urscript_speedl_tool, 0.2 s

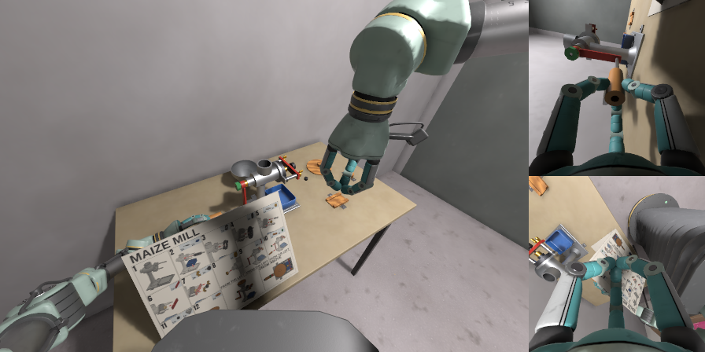R 157 271 289, 0 100 0, -57 0 -82, 2, tips 0 -11 145, 8 3 144, -8 3 144. L -220 621 462, 87 0 49, 32 77 -56, 21, tips 0 17 146, 17 -10 146, -16 -10 146. Base. Camera 1470, 0 65 76, 100 0 0

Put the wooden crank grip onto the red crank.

speedl(in_tool([0.000, 0.000, 0.000, 0.00, 0.00, 0.00]), a=5) # right
rq_move(255) # right
set_thumb([0.000, 0.045, -0.024]) # right
set_index([-0.060, -0.035, -0.040]) # right
set_middle([0.064, -0.035, -0.042]) # right
speedl(in_tool([-0.001, 0.005, 0.014, 0.03, -0.03, 0.00]), a=5) # left
rq_move(244) # left
set_thumb([0.000, 0.000, 0.000]) # left
set_index([0.000, 0.000, 0.000]) # left
set_middle([0.000, 0.000, 0.000]) # left
set_base([0.000, 0.000, 0.00])
